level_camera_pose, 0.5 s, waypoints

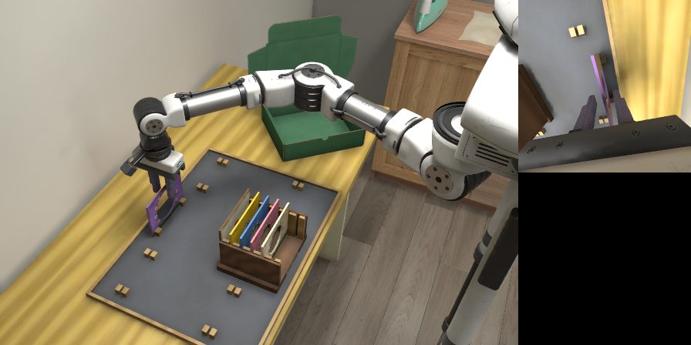R -228 943 929, 1 100 1, -90 0 43, 30. Base. Camera 1052, 0 69 72, 100 0 0
R443736482501600501410500543030 B500500500

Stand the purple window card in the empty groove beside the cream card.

R443738482500600501410500543000
